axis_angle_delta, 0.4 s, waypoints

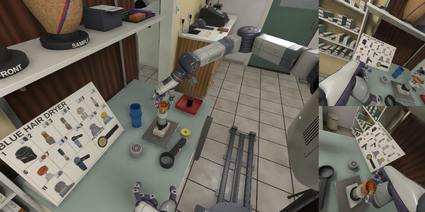R 599 -96 193, 0 0 -100, 77 64 0, 23, tips 15 21 124, 15 74 125, 6 45 63, -10 42 56, -22 42 51. L 449 277 233, 30 -81 -50, -94 -35 0, 52, tips 15 -1 124, 15 -92 125, 6 -43 75, -10 -40 66, -22 -39 59. Base. Camera 364 458 688, 32 -70 -64, -90 -44 3

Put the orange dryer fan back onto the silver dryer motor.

right position: 0.0 0.0 -0.9; gripper: 0.8; thumb: 0.1 1.7 -0.3; index: 0.2 -1.7 -0.3; middle: 0.0 0.0 0.0; ring: -0.1 0.0 0.1; little: 0.0 0.0 0.0
left gripper: 5.2; thumb: 0.0 0.0 0.0; middle: -0.1 0.0 -0.1; ring: 0.0 -0.1 -0.1; little: 0.0 0.0 0.0
base: 0.0 0.0 0.0
